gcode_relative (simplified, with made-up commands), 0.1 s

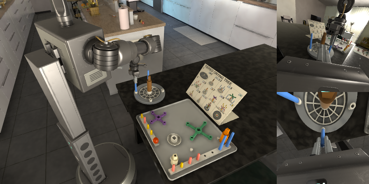R 463 17 944, 1 0 -100, -42 -91 0, 12. L 483 209 988, 30 -95 0, -95 -30 0, 0. Base. Camera -272 -827 1753, 52 57 -64, 71 -70 -5

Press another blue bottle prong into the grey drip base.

T1 G91 G1 X0.4 Y-0.2 Z-0.6 A0.0 B0.0 C0.0 S37.8
T2 G91 G1 X0.0 Y0.0 Z0.0 A0.0 B0.0 C0.0 S0.4
